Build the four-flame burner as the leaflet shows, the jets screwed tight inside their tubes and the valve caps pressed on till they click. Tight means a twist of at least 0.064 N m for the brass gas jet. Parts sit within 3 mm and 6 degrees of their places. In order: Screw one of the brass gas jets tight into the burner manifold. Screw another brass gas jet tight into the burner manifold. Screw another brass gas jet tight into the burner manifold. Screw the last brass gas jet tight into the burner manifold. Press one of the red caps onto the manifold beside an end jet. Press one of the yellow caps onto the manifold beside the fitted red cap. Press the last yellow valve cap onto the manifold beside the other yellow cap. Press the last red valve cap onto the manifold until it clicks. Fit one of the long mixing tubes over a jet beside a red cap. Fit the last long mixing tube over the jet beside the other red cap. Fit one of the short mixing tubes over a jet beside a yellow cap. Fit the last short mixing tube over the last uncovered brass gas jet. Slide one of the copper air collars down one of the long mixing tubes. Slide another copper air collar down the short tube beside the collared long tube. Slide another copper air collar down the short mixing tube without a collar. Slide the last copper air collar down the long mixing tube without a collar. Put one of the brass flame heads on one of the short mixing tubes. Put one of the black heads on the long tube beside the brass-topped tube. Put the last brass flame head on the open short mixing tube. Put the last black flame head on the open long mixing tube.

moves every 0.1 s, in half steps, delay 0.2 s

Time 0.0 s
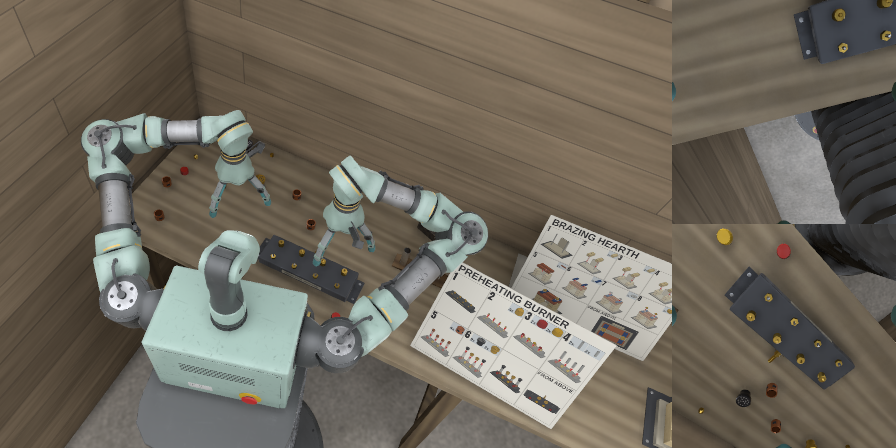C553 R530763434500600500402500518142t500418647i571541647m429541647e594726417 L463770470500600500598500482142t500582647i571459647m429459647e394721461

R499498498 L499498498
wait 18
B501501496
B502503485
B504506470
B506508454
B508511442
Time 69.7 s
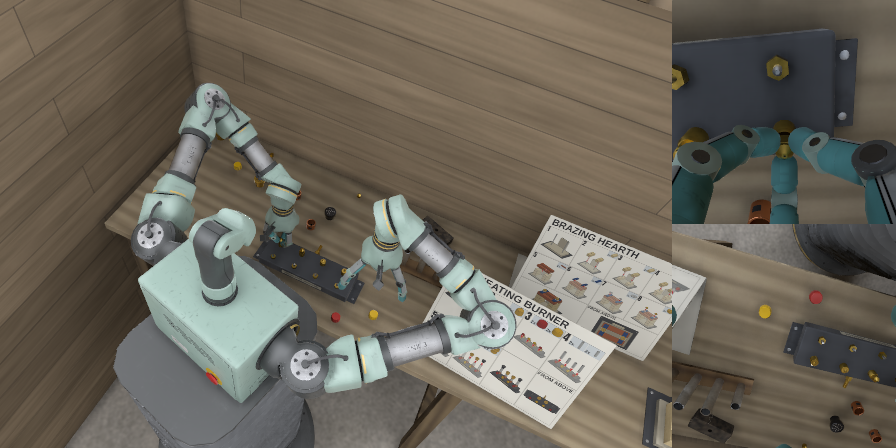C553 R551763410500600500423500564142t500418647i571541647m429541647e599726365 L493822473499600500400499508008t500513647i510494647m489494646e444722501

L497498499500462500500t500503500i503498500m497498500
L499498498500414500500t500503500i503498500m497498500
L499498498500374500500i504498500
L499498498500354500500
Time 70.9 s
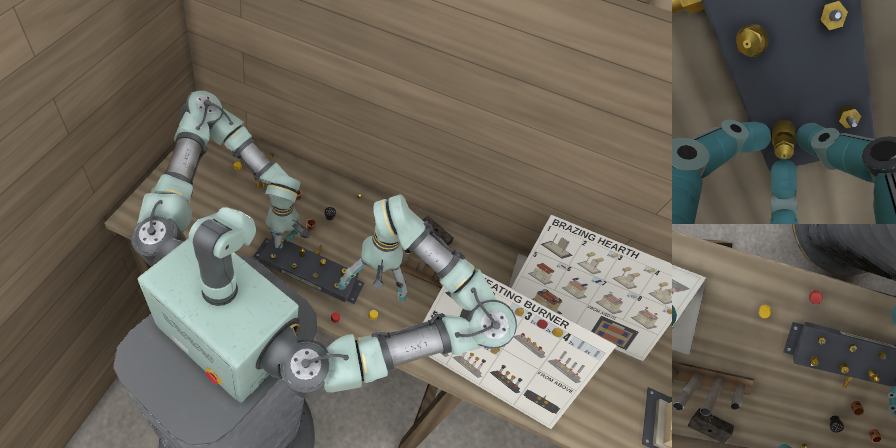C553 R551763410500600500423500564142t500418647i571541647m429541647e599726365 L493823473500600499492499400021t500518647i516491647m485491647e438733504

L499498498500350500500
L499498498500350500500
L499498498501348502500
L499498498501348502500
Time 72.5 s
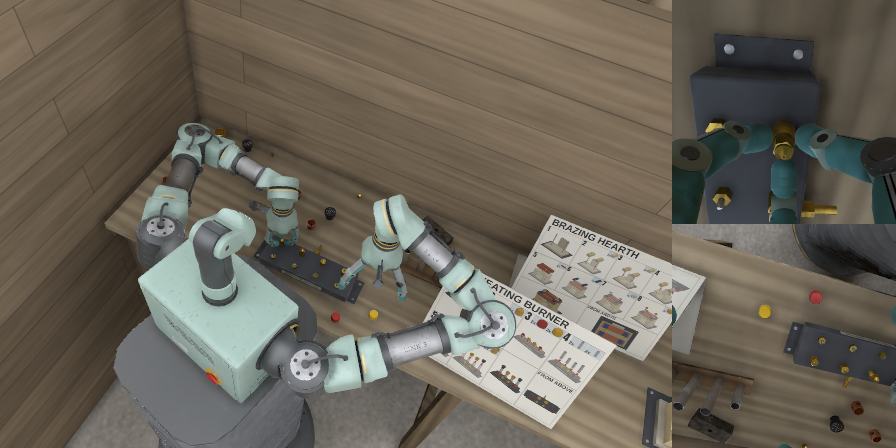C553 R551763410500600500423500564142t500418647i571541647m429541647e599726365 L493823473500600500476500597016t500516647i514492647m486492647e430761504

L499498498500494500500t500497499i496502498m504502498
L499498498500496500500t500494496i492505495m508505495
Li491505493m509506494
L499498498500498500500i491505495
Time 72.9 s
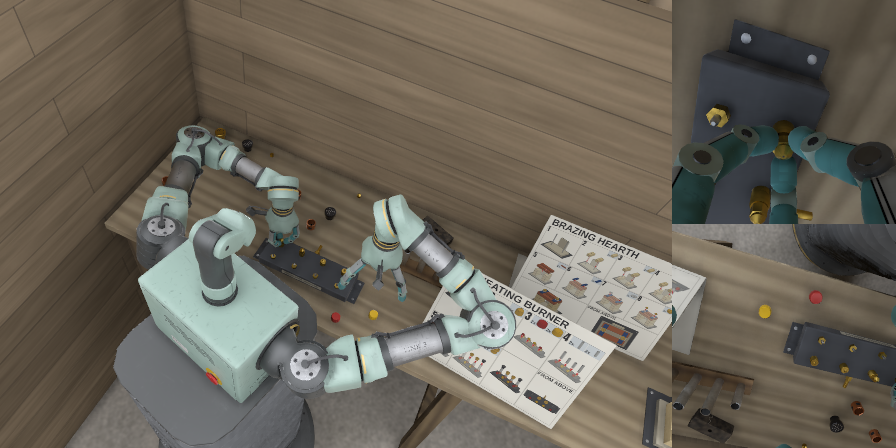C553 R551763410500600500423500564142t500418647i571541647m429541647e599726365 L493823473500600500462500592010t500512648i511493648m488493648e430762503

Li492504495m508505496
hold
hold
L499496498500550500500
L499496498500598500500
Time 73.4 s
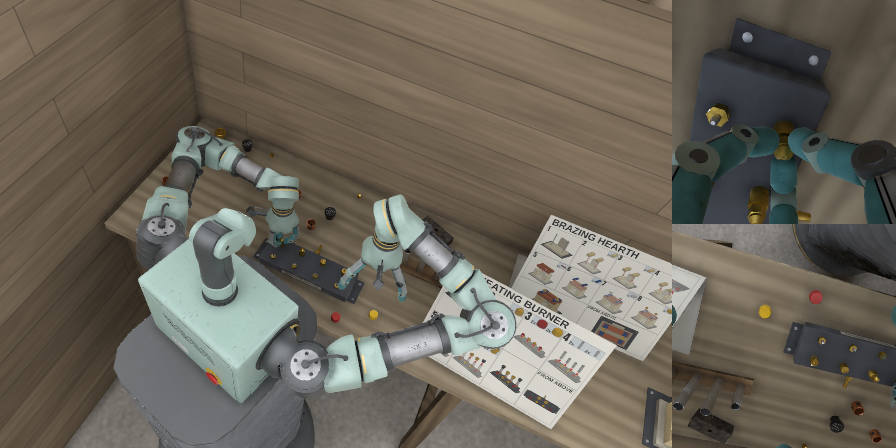C553 R551763410500600500423500564142t500418647i571541647m429541647e599726365 L493823473499600500460500592008t500512647i511494647m489494647e430763503

L499496498500640500500
L499496498500650500500
L499496498500652500500t500493496i491506495m510505494
L499496498499652498500t500492496i490507494m511506494
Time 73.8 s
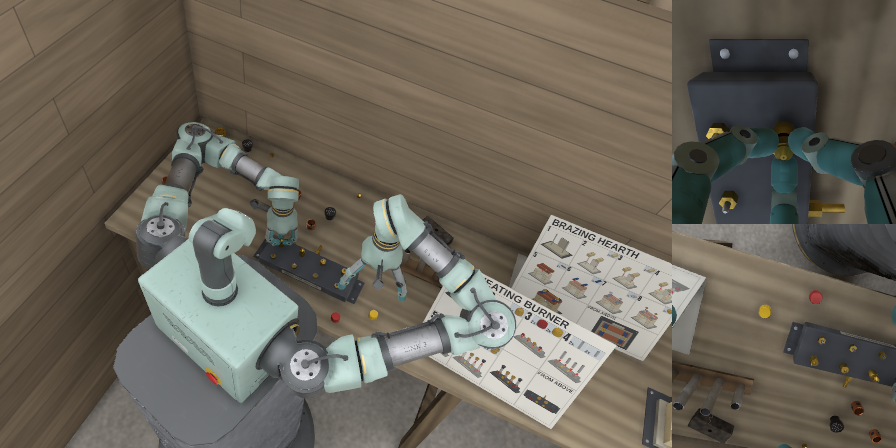C553 R551763411500600500423500564142t500418647i571541647m429541647e599726365 L493823473499600500491500600009t500512647i510493646m489494647e431759504

L499496498499654498500i489507494e506452503
L499496498499654498500m511506494
L499496498502654499500
L499498498502652499500
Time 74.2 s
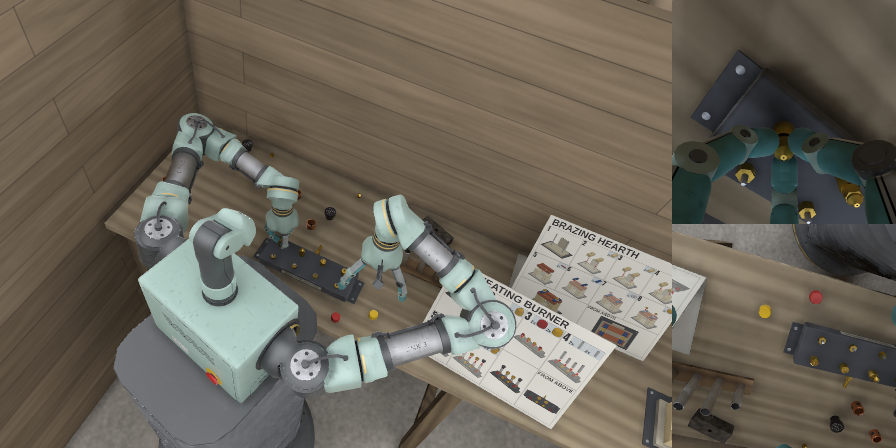C553 R551763411500600500423500564142t500418647i571541647m429541647e599726365 L493823473500600500578500562008t500512646i510494646m489494647e432752505

L499496498502652499500
L499496498500652500500
L499496498500654500500
L499496498500654500500
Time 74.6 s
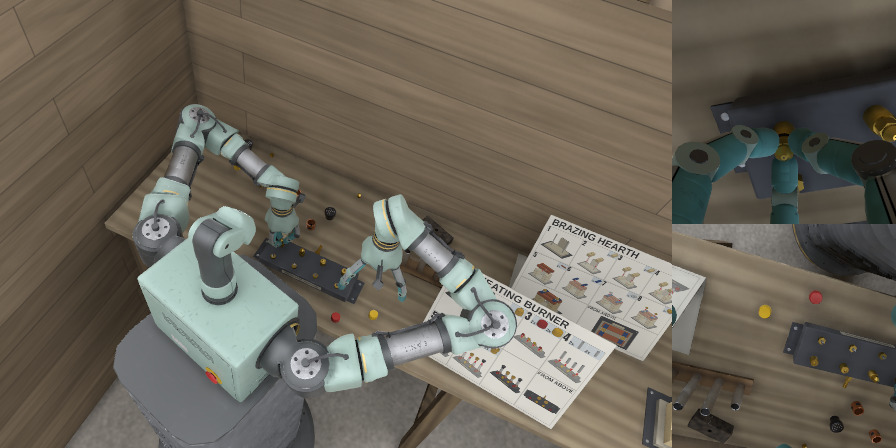C553 R551763410500600500423500563142t500418647i571541647m429541647e599726365 L493823473501600500598500479008t500512646i510494646m489494647e434744505

L499496498500654500500
L499498498500654500500
L499498498500652500500
L499496498500652500500t500491496i490507494m512505494e524456490
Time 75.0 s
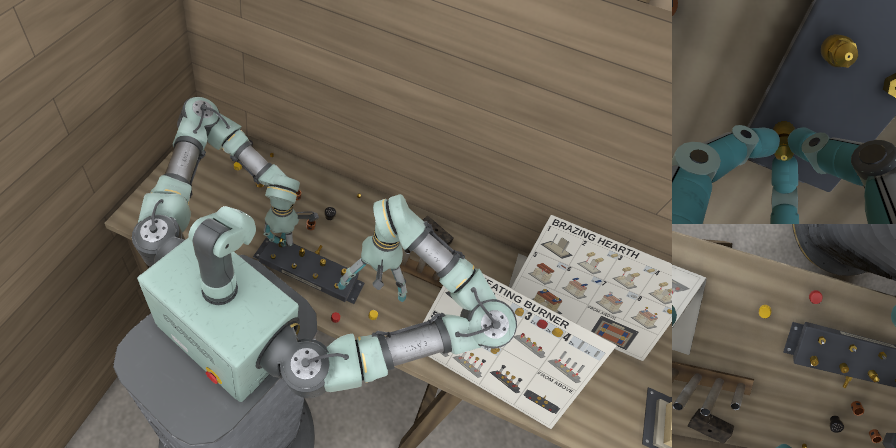C553 R551763411500600500423500564142t500418647i571541647m429541647e599726365 L493823473500600500555500416008t500512646i510494646m489494647e436738504

L499496498500652500500
L499496498500654500500
L499496498500654500500
L499498498500654500500
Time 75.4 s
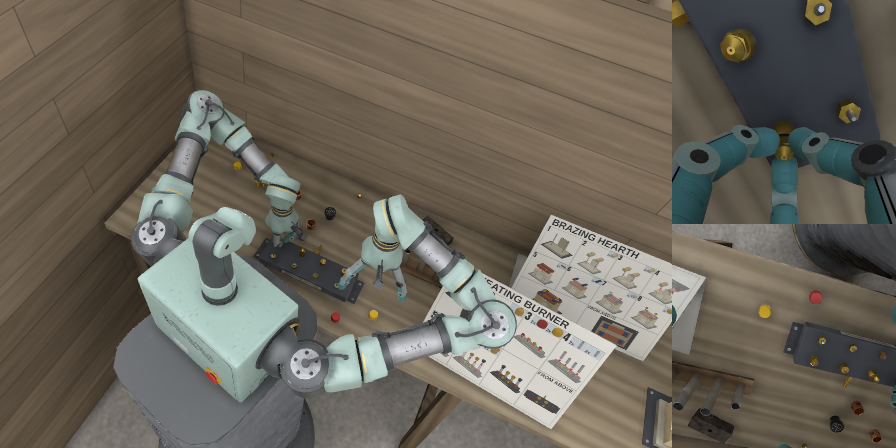C553 R551763410500600500423500564142t500418647i571541647m429541647e599726365 L493823473500600500460500409008t500512647i510494646m489494647e439730503

L499498498500654500500
L499498498500644500500t500493497i492505496m509504495
L499496498500602500500t500498499i497502499m503501499
Lt500501500i501500500m499500500
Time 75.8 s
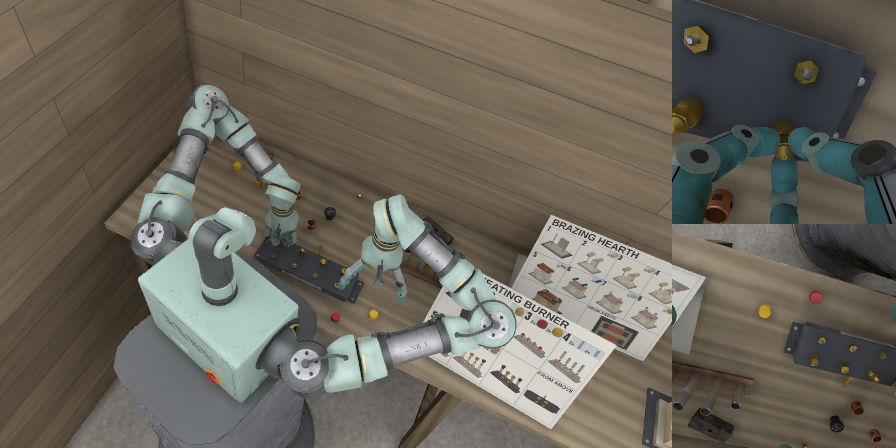C553 R551763411500600500423500564142t500418647i571541647m429541647e599726365 L493823473500600500407500463008t500512647i510494646m489494647e443724501

L499498498500514500500t500502500i502499500m498499500
L497498499500492500500t500503500i503498500m497498500
L497498499500448500500t500504500i503498500m497497500
L497498499500402500500i503498500m497498500
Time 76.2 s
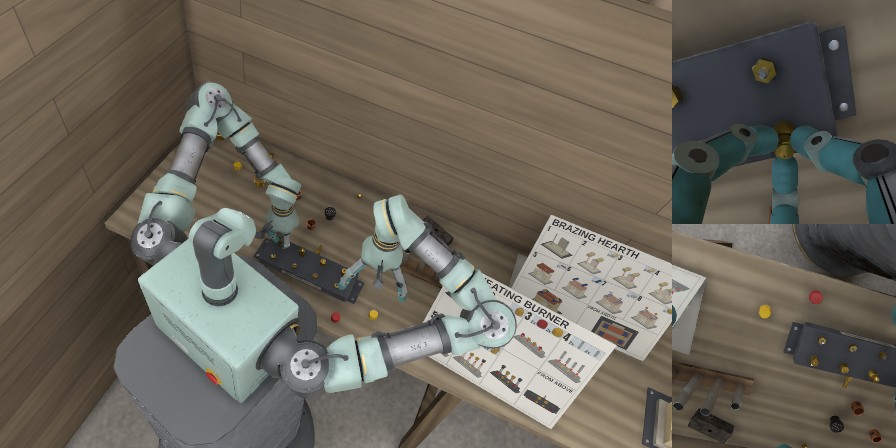C553 R551763410500600500423500563142t500418647i571541647m429541647e599726365 L493823473500600500402500518012t500514647i512493647m488494647e445721500

L498498497500366500500
L498498497500354500500
L499498498500350500500
L497498499500350500500
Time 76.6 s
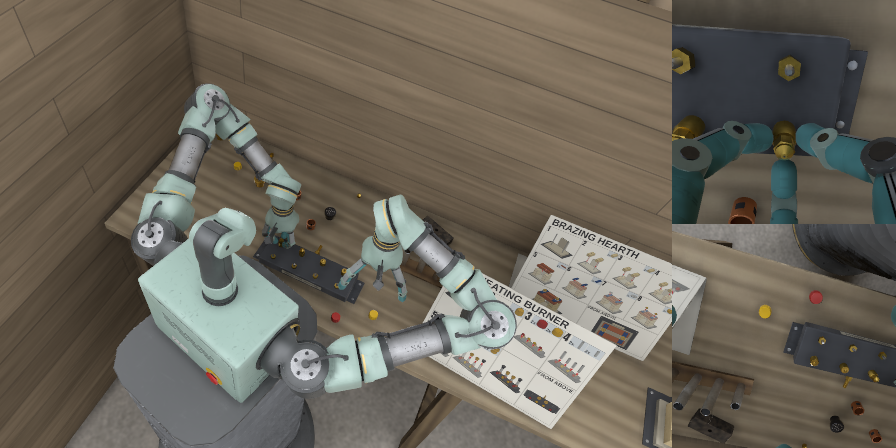C553 R551763410500600500423500564142t500418647i571541647m429541647e599726365 L493823473500600500401499485019t500518647i515491647m485491647e442725501

L497498499500348500500e483534507
L497498499500348500500
L499498498500348500500
L498498497500350500500
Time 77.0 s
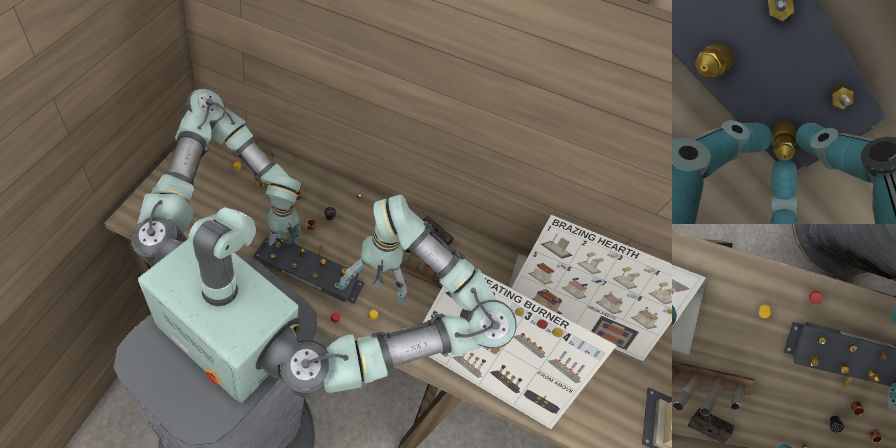C553 R551763410500600500423500564142t500418647i571541647m429541647e599726365 L493823473500600499457499410020t500518647i516491647m484491647e439731503

L499496498500350500500
L499496498500350500500
L499498498500348500500
L499498498500348500500
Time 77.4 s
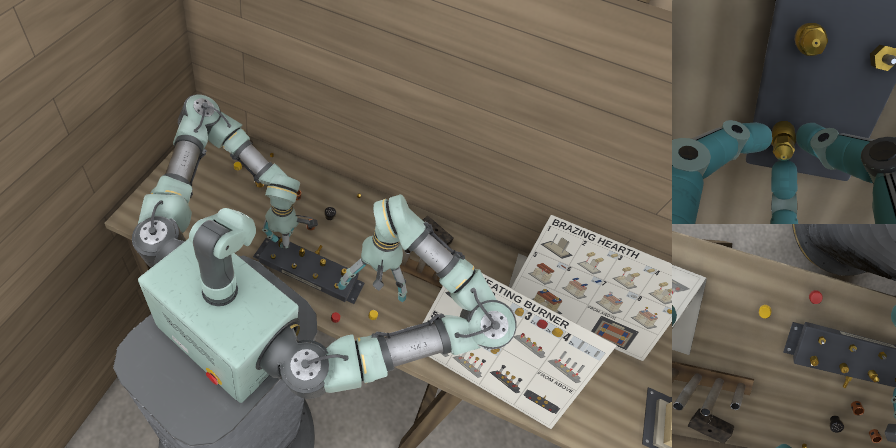C553 R551763410500600500423500564142t500418647i571541647m429541647e599726365 L493823473500600499531499405020t500518647i516491647m484491647e436737504

L498498497500348500500
L499498498501350502500
L497498499501350502500
L499498498501350502500e497536499
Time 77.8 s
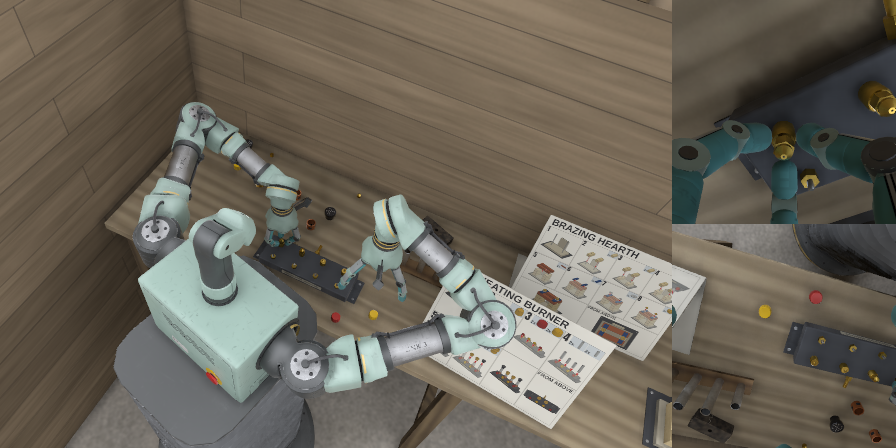C553 R551763410500600500423500564142t500418647i571541647m429541647e599726365 L493823473501600499596499474020t500518647i516491647m484491647e433744505

L499498498502348499500
L499498498502348499500
L499496498500348500500
L499496498500350500500
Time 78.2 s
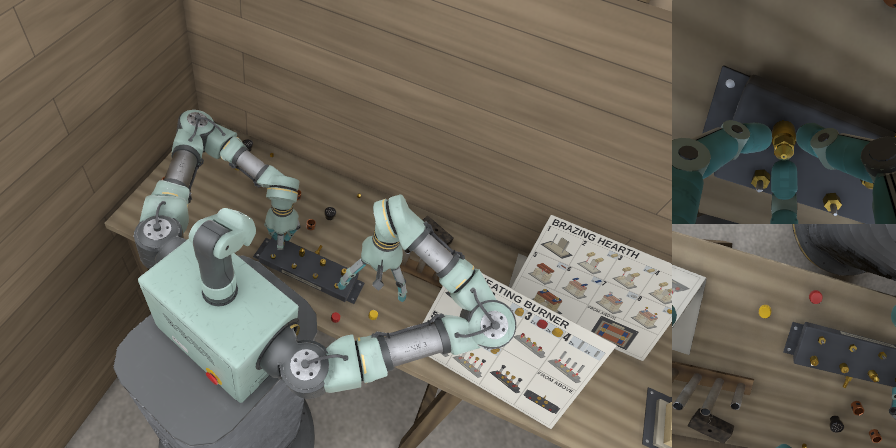C553 R551763410500600500423500564142t500418647i571541647m429541647e599726365 L493823473500600500588500547020t500518647i516491647m484491647e432751505

L499498498500350500500
L499498498500358500500t500494500i496503500m504502500
L499498498500396500500i495503500m505503500
L499498498500442500500t500494500i495503500m505503500
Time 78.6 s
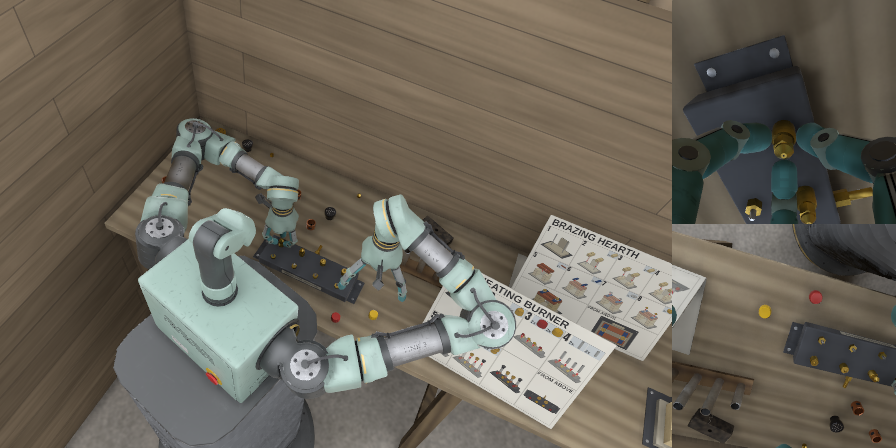C553 R551763410500600500423500564142t500418647i571541647m429541647e599726365 L493823473500600500520500598020t500518647i516491647m484491647e431758504

L499498498500476500500t500496499i494503499m505503499
Li497501499m502501499
L499498498500494500500t500494497i493504496m506503496
Lt500491495i489506493m510506494
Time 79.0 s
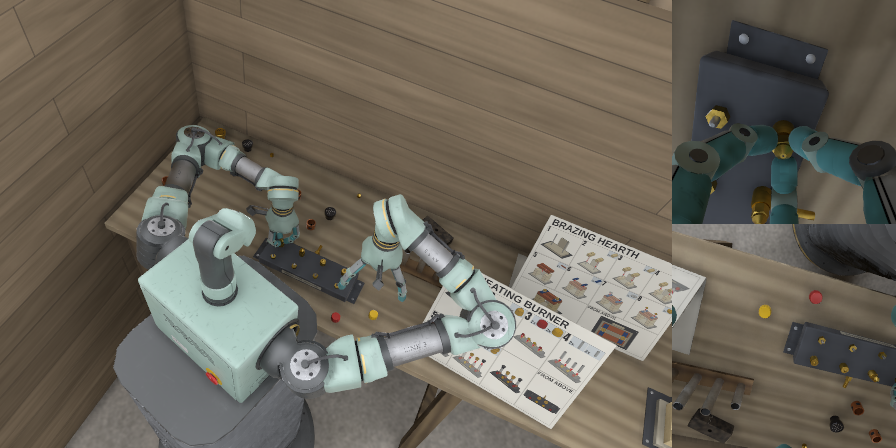C553 R551763411500600500423500564142t500418647i571541647m429541647e599726365 L493823473500600500463500593010t500513648i512493648m488493647e430762503

Lt500490494i488507492m512507493
Lt500491495
Lm511507494
Lt500491496i488506494
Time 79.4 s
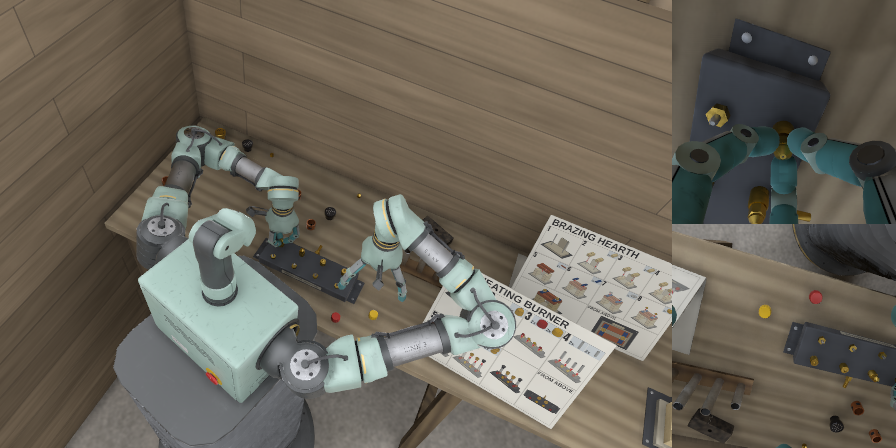C553 R551763411500600500423500564142t500418647i571541647m429541647e599726365 L493823473500600500461500592008t500512647i511494647m489494646e430763503

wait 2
L498496497500548500500t500488494i484509490m515509491
L498496497500598500500t500487493i483509489m516509490
L499496498502638499500
L499496498500650500500i484510490
L499496498500652500500
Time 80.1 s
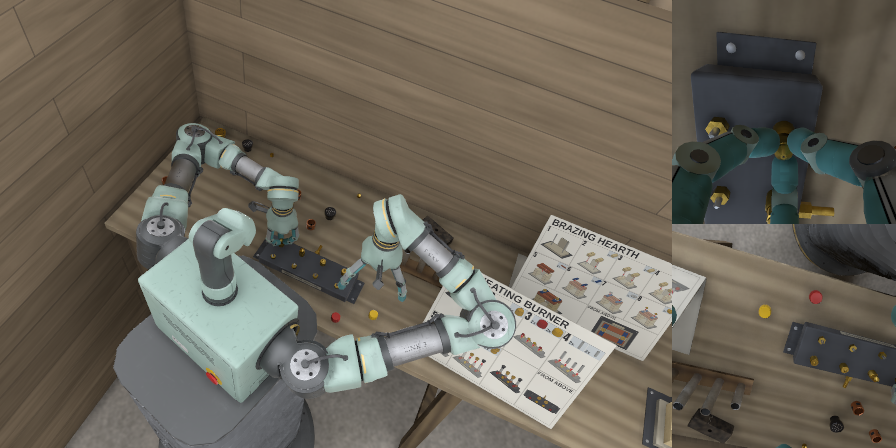C553 R551763411500600500423500564142t500418647i571541647m429541647e599726365 L493823473500600500491500600007t500511647i510494646m489494646e430761504

L499496498500654500500e514448504
L499496498500654500500
L498496497500654500500
L498496497500652500500
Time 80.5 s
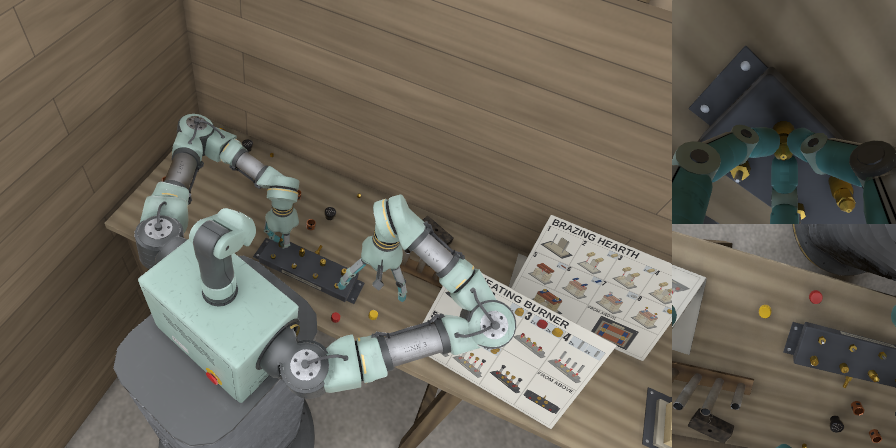C553 R551763410500600500423500564142t500418647i571541647m429541647e599726365 L493823473500600500571500570007t500511646i510494646m489494646e432753505

L499496498500652500500
L499498498499652498500
L499496498499654498500
L497496499500654500500
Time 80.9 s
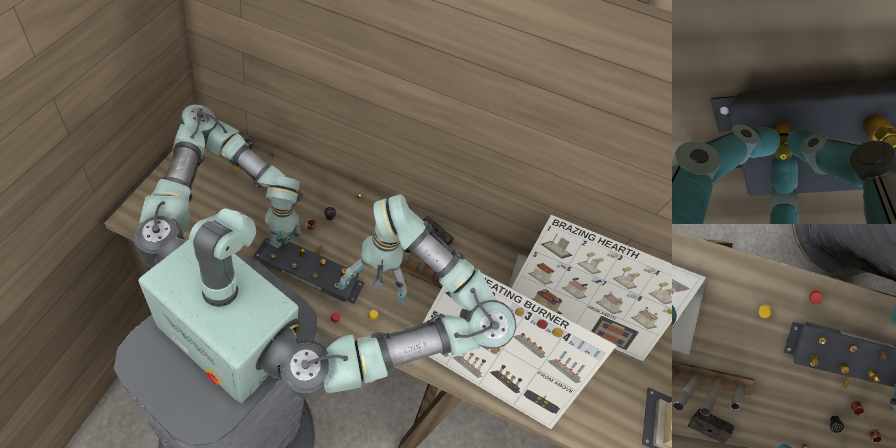C553 R551763411500600500423500564142t500418647i571541647m429541647e599726365 L493823473500600500600500500007t500511646i510494647m489494646e434745505

L497496499500654500500
L499498498500652500500e520456495
L499498498500652500500
L499496498500652500500
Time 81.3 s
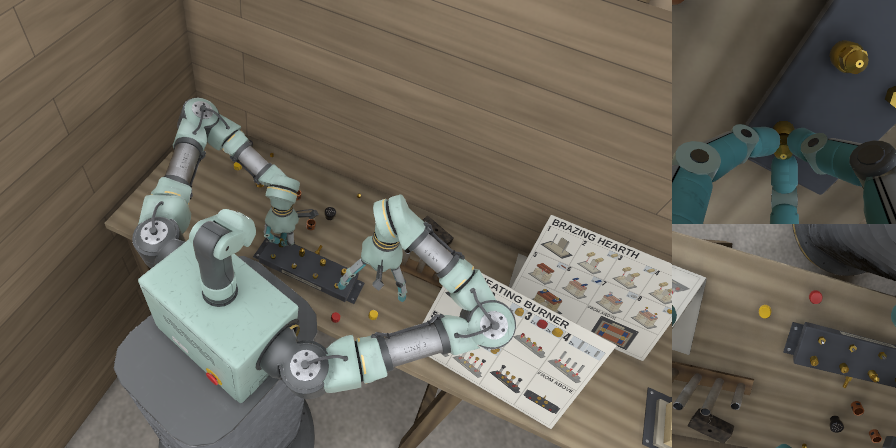C553 R551763410500600500423500564142t500418647i571541647m429541647e599726365 L493823473500600500554500416007t500511646i510494647m489494646e435739504

L499496498500654500500
L499496498500654500500
L499498498500654500500
L499498498500654500500
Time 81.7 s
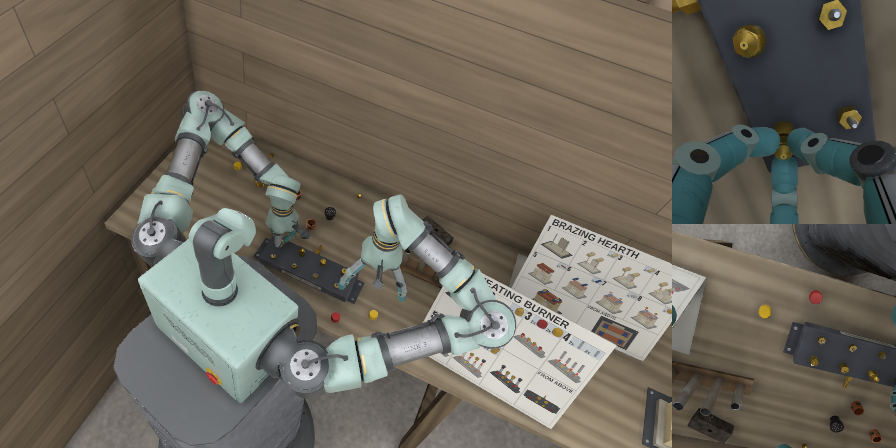C553 R551763410500600500423500563142t500418647i571541647m429541647e599726365 L493823473500600500470499405007t500511646i510494647m489494646e439732503

L499498498500652500500
L499496498500652500500
L499496498500644500500t500490495i488508493m513507493
L499496498500604500500t500497499i496503498m504502498
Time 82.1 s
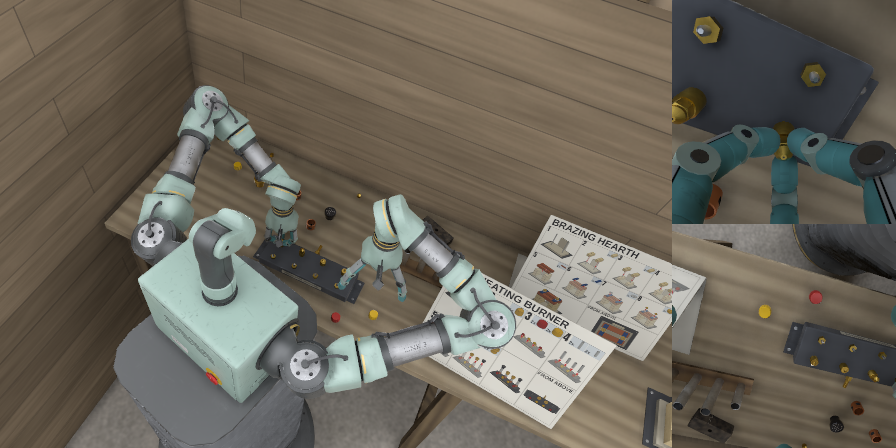C553 R551763410500600500423500564142t500418647i571541647m429541647e599726365 L493823473500600500407499463007t500511646i510494646m489494646e442726502

L499496498500554500500t500501500i501500500m499500500
L499498498500514500500t500502500i502499500m498499500
L499498498500490500500t500503499i502498499m498498499
L499498498500448500500t500503499i503498499m497498499
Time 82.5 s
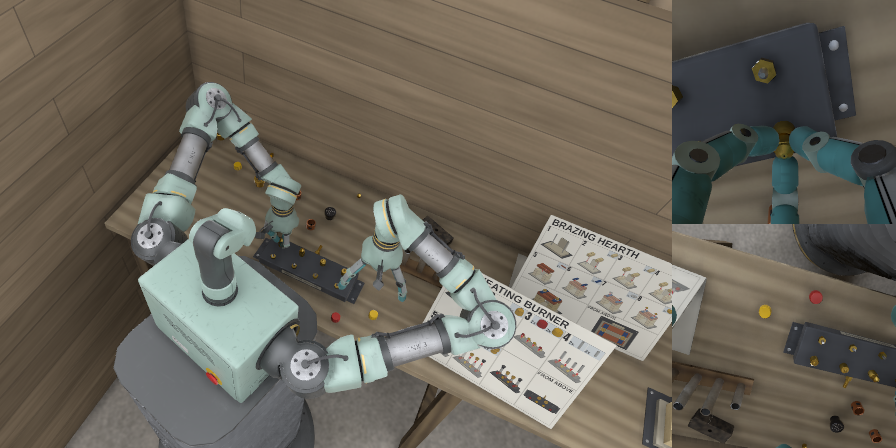C553 R551763410500600500423500564142t500418647i571541647m429541647e599726365 L493823473500600500402500518011t500513647i512494647m488494647e444722500

L497498499500402500500t500504500i503498500m497498500e492520507
L497498499500364500500
L497498499500350500500
L497498499500348500500m499499500
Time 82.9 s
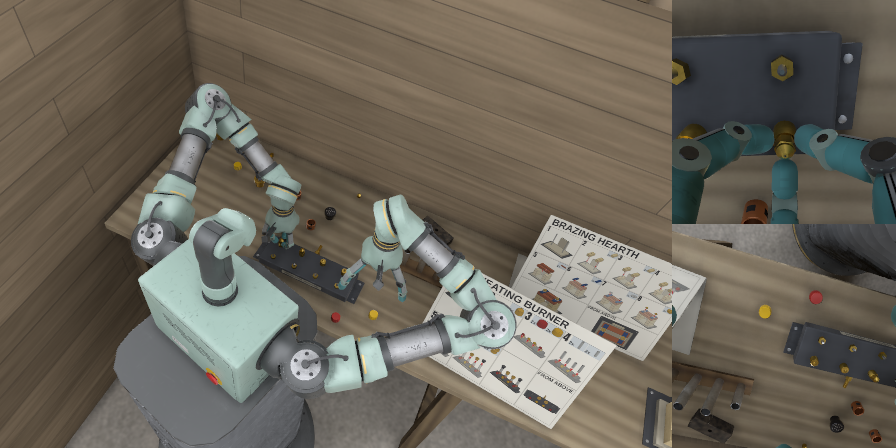C553 R551763410500600500423500563142t500418647i571541647m429541647e599726365 L493823473499600500401499485018t500518647i515492646m485492646e444723501

L496498498500348500500
L499498498500348500500
L499498498500346500500
L499498498500346500500
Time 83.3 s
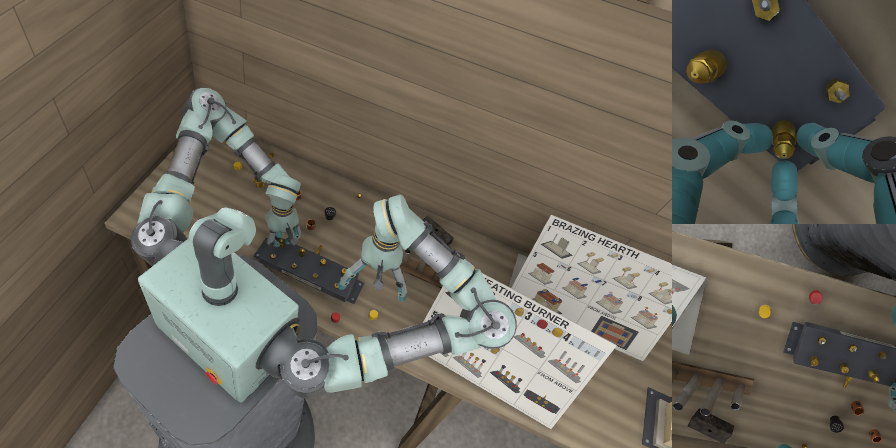C553 R551763410500600500423500564142t500418647i571541647m429541647e599726365 L493823473500600499439499420020t500518647i515491647m484491646e440729503

L498498497500346500500
L499498498502348499500
L499498498502348499500
L499498498500348500500e488538503
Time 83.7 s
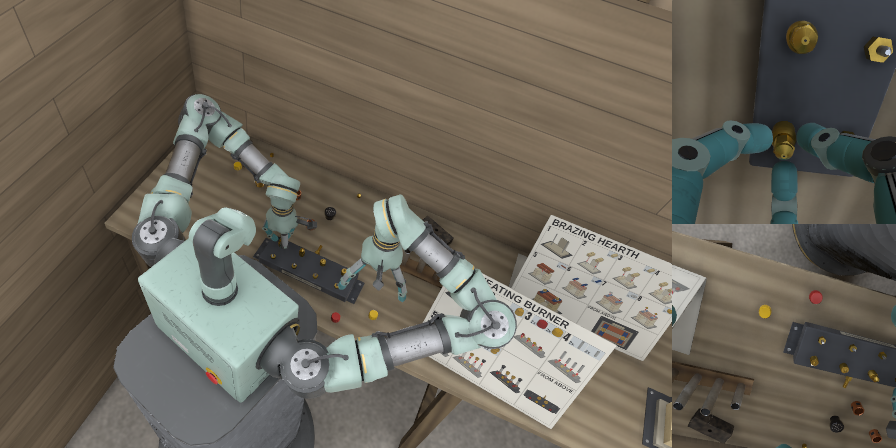C553 R551763410500600500423500564142t500418647i571541647m429541647e599726365 L493823473500600499534499406020t500519647i515491647m484491646e437736504

L496498498500346500500
L498498497500346500500
L499496498500346500500
L499498498500346500500
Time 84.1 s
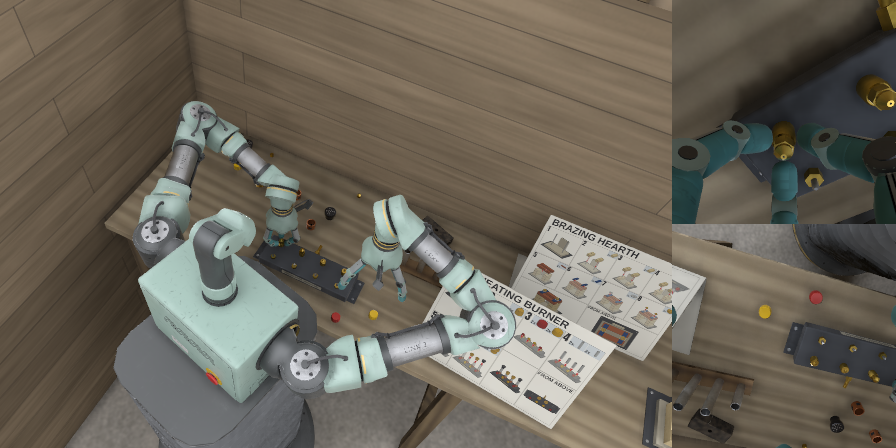C553 R551763410500600500423500564142t500418647i571541647m429541647e599726365 L493823473500600500594499467020t500519647i515491647m484491646e434742505

L497498499500348500500
L499498498500348500500
L499498498500348500500
L499498498500346500500
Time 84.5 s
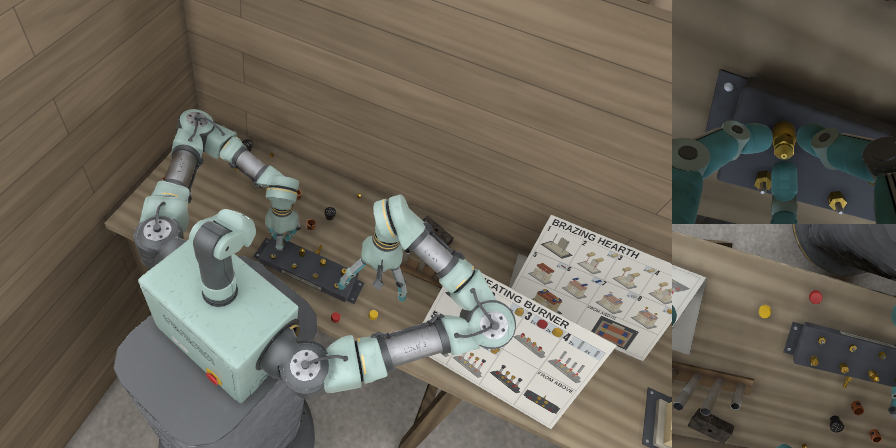C553 R551763410500600500423500564142t500418647i571541647m429541647e599726365 L493823473501600500585499552020t500519647i515491647m484491646e432749505

L499498498501346502500
L499498498500346500500e499538494
L499498498500356500500t500495500i496502500m503501501
L499498498500394500500t500494500m504502501
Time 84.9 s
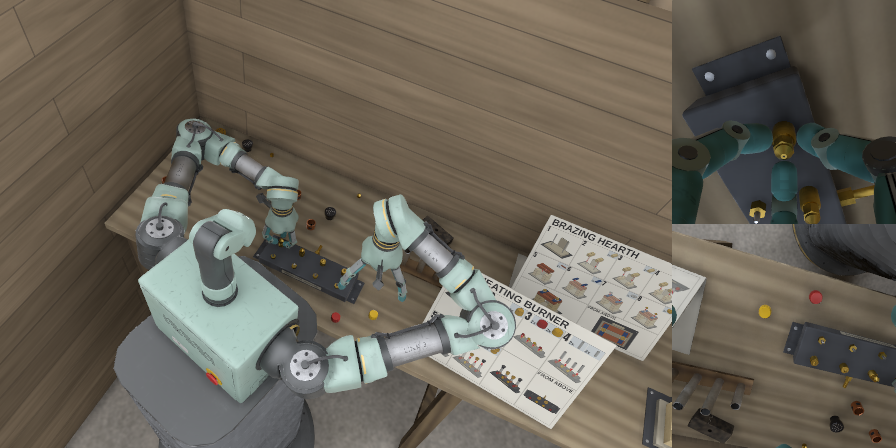C553 R551763410500600500423500564142t500418647i571541647m429541647e599726365 L493823473500600500524500597020t500519647i515491647m484491646e431757504

L499498498500440500500t500494500i496503500m504502500
Lt500494500i496503500m505503500
L499498498500492500500t500499500i499500500m505503500
L499498498500496500500t500500499m503502499
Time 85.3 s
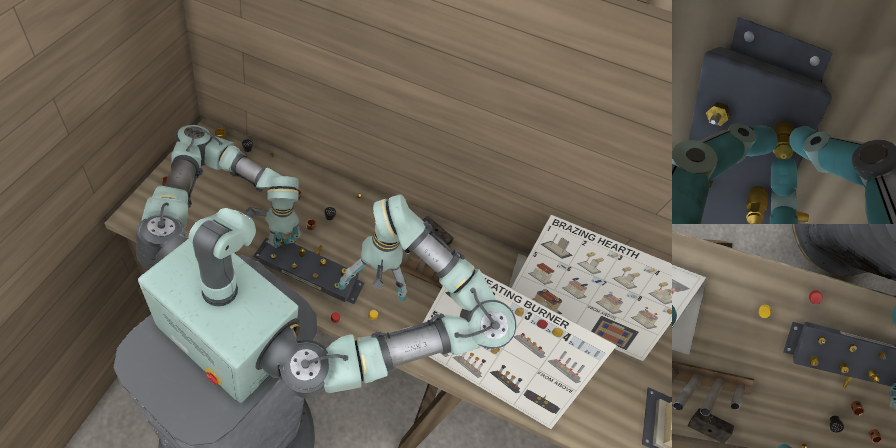C553 R551763410500600500423500564142t500418647i571541647m429541647e599726365 L493823473500600500457500590011t500513647i512493647m487493647e430762503

L499498498500496500500t500493497i492504496m506504496
Lt500488495i487507493m511506493
Lt500488495i487508493m511507493
hold
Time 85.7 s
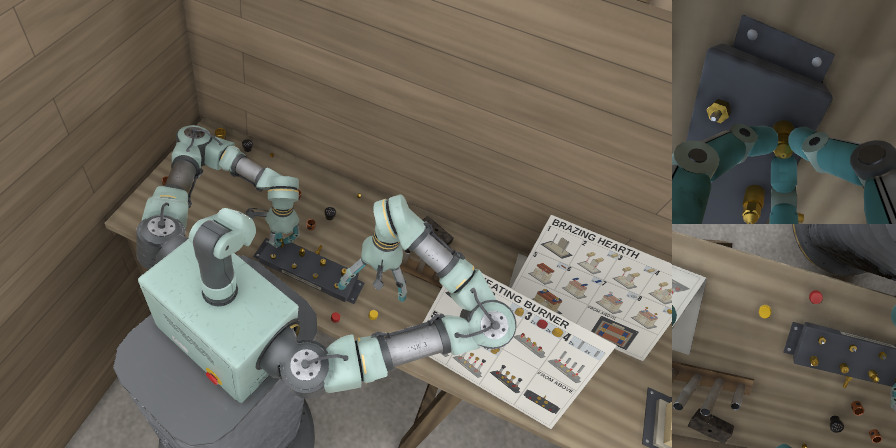C553 R551763410500600500423500564142t500418647i571541647m429541647e599726365 L493823473500600500455500589010t500513647i512493647m489494647e430762503

Lm511507493
Lt500490495
hold
L498498497500524500500
L498498497500566500500
L498498497500608500500
L499498498500632500500
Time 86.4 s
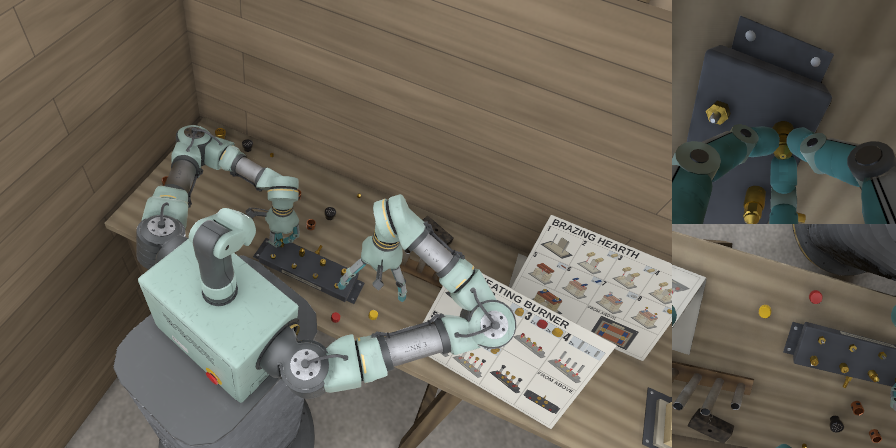C553 R551763411500600500423500564142t500418647i571541647m429541647e599726365 L493823473500600500460500592008t500511647i511494647m489494647e430762503

L499498498500640500500t500489494i488509492m513506492
L499498498500640500500t500488493i486510491m514507491
L499498498500640500500t500486493i485510490m516508491
L498498497500640500500i484511489m516509490
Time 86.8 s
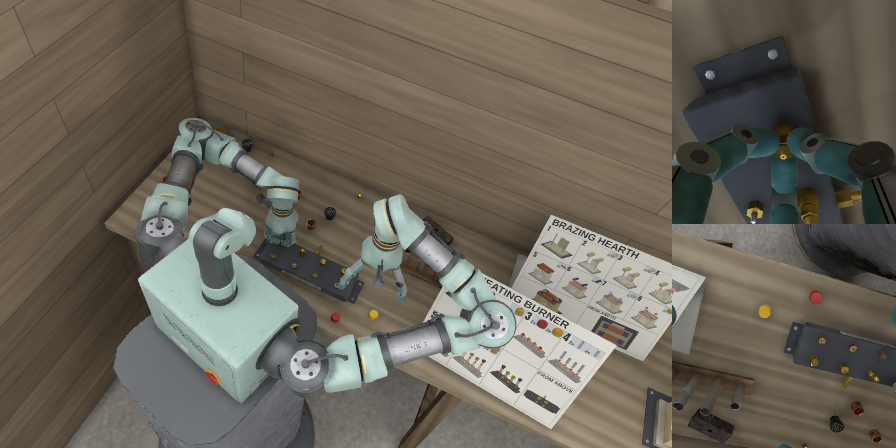C553 R551763411500600500423500564142t500418647i571541647m429541647e599726365 L493823473500600500532500595007t500511647i510494647m489494646e431757504

L498498497500642500500t500486493
L498498497500642500500
L498498497500642500500
L499498498499640498500
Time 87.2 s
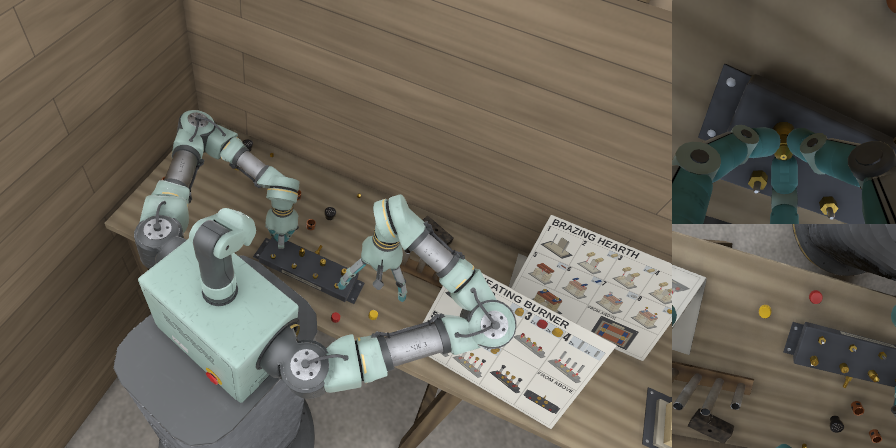C553 R551763411500600500423500564142t500418647i571541647m429541647e599726365 L493823473500600500591500542007t500511647i510494646m489494646e432750505

L499498498499640498500e509458499
L497498499500640500500
L497498499500642500500
L499498498500642500500
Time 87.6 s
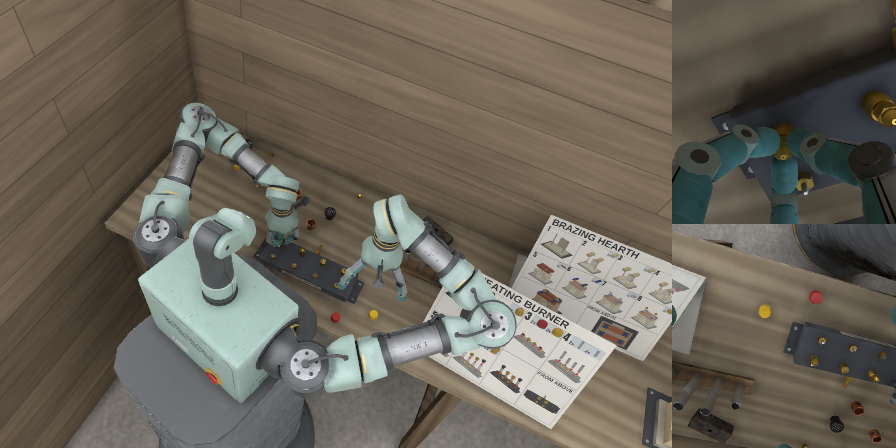C553 R551763410500600500423500564142t500418647i571541647m429541647e599726365 L493823473501600500593499463007t500511647i510494646m489494646e434744505

L499498498500642500500
L497498499500640500500
L497498499500640500500
L497498499500640500500
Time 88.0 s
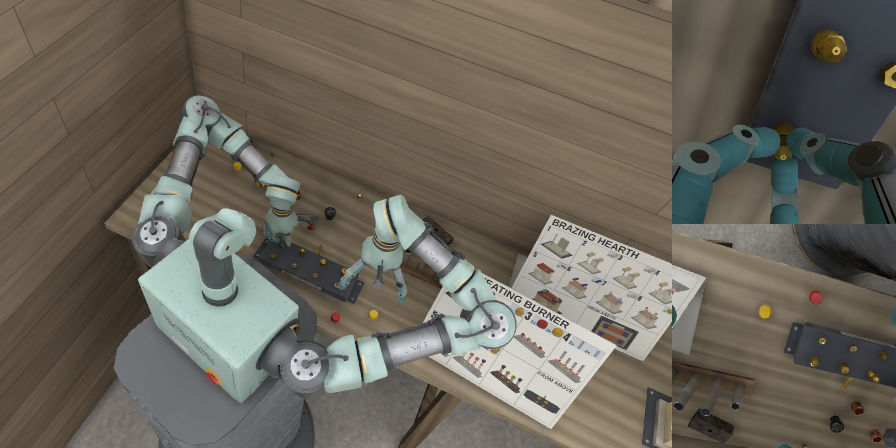C553 R551763410500600500423500564142t500418647i571541647m429541647e599726365 L493823473500600500536499407007t500511647i510494646m489494646e436737504

L499498498500626500500
L499498498500602500500
L499498498500578500500
L499498498500564500500t500488494i487510492m514507492
